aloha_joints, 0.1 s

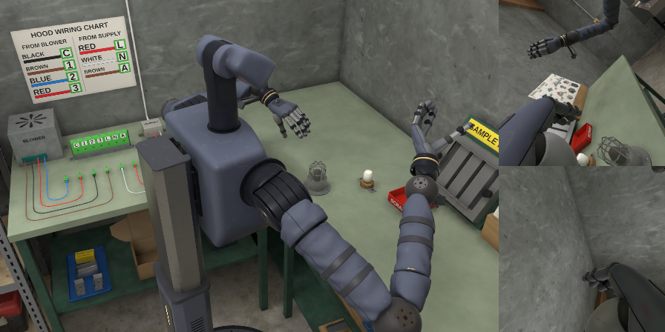R joints 22 62 -13 126 -27 -2 -18, 553 -241 1316, 82 -2 58, 10 99 -10, 96, tips 15 -12 123, 21 106 124, 4 106 125, -13 107 122, -28 104 102. L joints 11 65 -7 106 127 -69 -80, 440 264 1049, 22 -47 -86, 1 88 -48, 96, tips 15 12 123, 21 -106 124, 4 -106 125, -13 -107 122, -28 -104 102. Torso joints 750. Base. Camera -384 -891 1911, 40 71 -57, 86 -51 -3
[0.192, 1.141, -0.120, 1.854, 2.223, -1.210, -1.393, 1.00, 0.015, 0.012, 0.123, 0.021, -0.106, 0.124, 0.004, -0.106, 0.125, -0.013, -0.107, 0.122, -0.028, -0.104, 0.102, 0.379, 1.078, -0.234, 2.202, -0.469, -0.040, -0.313, 1.00, 0.015, -0.012, 0.123, 0.021, 0.106, 0.124, 0.004, 0.106, 0.125, -0.013, 0.107, 0.122, -0.028, 0.104, 0.102, 0.750, 0.000, 0.000, 0.000]

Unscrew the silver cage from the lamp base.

[0.192, 1.141, -0.120, 1.854, 2.223, -1.210, -1.393, 1.00, 0.015, 0.012, 0.123, 0.021, -0.106, 0.124, 0.004, -0.106, 0.125, -0.013, -0.107, 0.122, -0.028, -0.104, 0.102, 0.343, 1.111, -0.257, 2.251, -0.191, -0.294, -0.072, 1.00, 0.015, -0.012, 0.123, 0.021, 0.106, 0.124, 0.004, 0.106, 0.125, -0.013, 0.107, 0.122, -0.028, 0.104, 0.102, 0.750, 0.000, 0.000, 0.000]
